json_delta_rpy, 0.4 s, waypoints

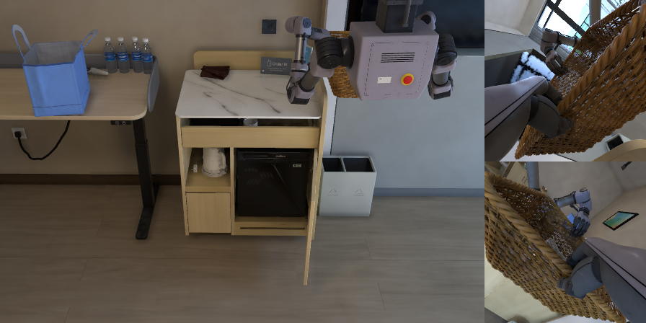R 467 -168 1236, 21 24 -95, 5 97 26, 2, tips 15 37 124, 21 54 126, 5 54 125, -11 54 122, -30 54 109. L 493 122 1235, 28 -34 -90, 6 94 -34, 3, tips 15 -34 124, 21 -51 125, 5 -52 125, -11 -53 121, -30 -55 110. Base. Camera -1804 701 2141, 83 -6 -55, -8 -100 0

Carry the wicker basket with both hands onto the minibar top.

{"right": {"position": {"x": -0.4, "y": -1.5, "z": 1.0}, "rotation": {"roll": 0.0, "pitch": 0.0, "yaw": -0.3}, "grip": 0.00, "thumb": {"thumb_x": 6.7, "thumb_y": 36.1, "thumb_z": -19.0}, "index": {"index_x": -2.0, "index_y": -24.8, "index_z": -12.9}, "middle": {"middle_x": 0.0, "middle_y": -12.8, "middle_z": -7.8}, "ring": {"ring_x": 0.0, "ring_y": -4.7, "ring_z": -1.9}, "little": {"little_x": -0.1, "little_y": -2.5, "little_z": -1.1}}, "left": {"position": {"x": -0.2, "y": -0.7, "z": 0.8}, "rotation": {"roll": -0.4, "pitch": 0.1, "yaw": 0.6}, "grip": 0.00, "thumb": {"thumb_x": 7.1, "thumb_y": -38.0, "thumb_z": -19.0}, "index": {"index_x": -1.0, "index_y": 17.9, "index_z": -9.1}, "middle": {"middle_x": 0.0, "middle_y": 9.7, "middle_z": -5.2}, "ring": {"ring_x": 1.0, "ring_y": 9.0, "ring_z": -4.7}, "little": {"little_x": 3.0, "little_y": 5.1, "little_z": -2.0}}, "base": {"forward": 64.7, "left": 111.2, "turn_left": 2.0}}
